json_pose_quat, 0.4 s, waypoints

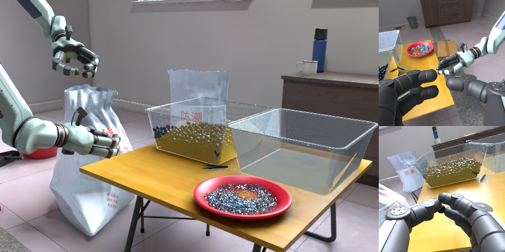R 523 429 112, 35 89 -30, 86 -43 -29, 0, tips 0 -12 176, 15 3 175, -15 15 178. L 373 536 297, 68 -54 -50, -62 -79 0, 13, tips 0 18 159, 15 -17 160, -15 -17 160. Camera 1025 -542 442, -25 93 -25, 96 26 1
{"right": {"position": [0.523, 0.429, 0.112], "rotation": [0.403, -0.728, -0.348, -0.432], "gripper": 0.000, "thumb": [0.000, -0.012, 0.176], "index": [0.015, 0.003, 0.175], "middle": [-0.015, 0.015, 0.178]}, "left": {"position": [0.373, 0.536, 0.297], "rotation": [0.165, 0.819, -0.281, 0.473], "gripper": 0.013, "thumb": [0.000, 0.018, 0.159], "index": [0.015, -0.017, 0.160], "middle": [-0.015, -0.017, 0.160]}}

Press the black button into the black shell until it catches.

{"right": {"position": [0.519, 0.460, 0.095], "rotation": [0.256, -0.690, -0.500, -0.456], "thumb": [0.000, -0.005, 0.173], "index": [0.015, 0.001, 0.174], "middle": [-0.015, 0.000, 0.172]}, "left": {"position": [0.373, 0.536, 0.298], "thumb": [0.000, 0.019, 0.159], "index": [0.015, -0.016, 0.160], "middle": [-0.015, -0.016, 0.160]}}
